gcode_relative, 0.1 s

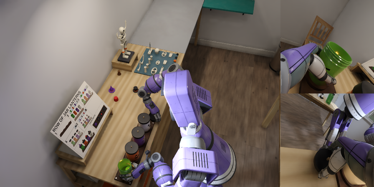R 252 -405 33, 0 0 -100, -71 70 0, 82, tips 16 1 125, 21 98 126, 4 97 125, -12 94 122. L 425 38 62, 90 -24 -37, -26 -96 0, 76, tips 15 -2 125, 21 -95 127, 4 -89 125, -13 -91 121. Base. Camera 190 639 1552, 10 -63 -77, -99 -8 -6

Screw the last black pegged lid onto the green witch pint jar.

T1 G91 G1 X0.7 Y0.4 Z24.2 A-0.2 B-0.1 C2.0 S67.3
T2 G91 G1 X0.0 Y0.0 Z0.0 A0.0 B0.0 C0.0 S61.9
